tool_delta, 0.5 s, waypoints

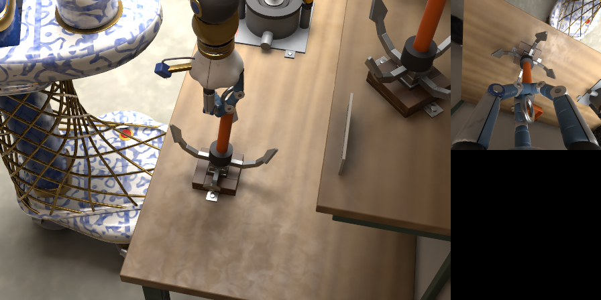R -13 905 743, 0 100 -1, 32 1 95, 1, tips 0 2 139, 1 11 142, -6 -11 140. Base. Camera 1127, 0 81 58, 100 0 0

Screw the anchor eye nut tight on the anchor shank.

R499502502499500518518t500509495i481480484m524501487 B500500500
